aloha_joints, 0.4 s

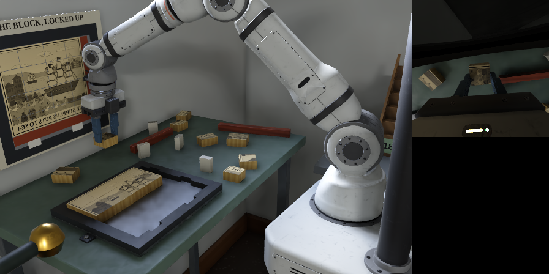R joints -17 37 79 -2 58 16, 673 183 68, 9 0 -100, 3 -100 0, 45. Torso joints 359. Base. Camera -201 803 461, 60 -71 -37, -78 -63 -4
[-0.298, 0.654, 1.386, -0.030, 1.018, 0.287, 0.41, 0.359, 0.000, 0.000, 0.000]

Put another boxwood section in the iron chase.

[-0.383, 0.524, 1.509, -0.009, 1.038, 0.046, 0.32, 0.359, 0.000, 0.000, 0.000]
